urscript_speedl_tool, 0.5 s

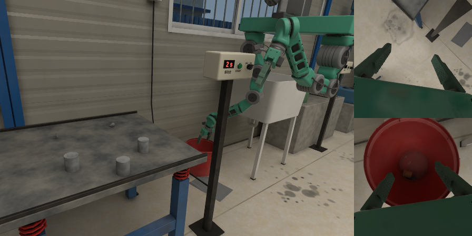R 279 795 1767, -19 94 29, 78 -4 62, 104. L 361 148 953, -34 93 -13, 41 28 87, 104. Base. Camera 1095, 2 32 95, 100 -7 0

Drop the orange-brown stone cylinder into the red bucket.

speedl(in_tool([-0.052, -0.004, -0.186, 0.01, 0.00, 0.00]), a=5) # right
rq_move(1) # right
speedl(in_tool([0.000, 0.000, 0.000, 0.00, 0.00, 0.00]), a=5) # left
rq_move(1) # left
set_base([0.000, 0.000, 0.000])
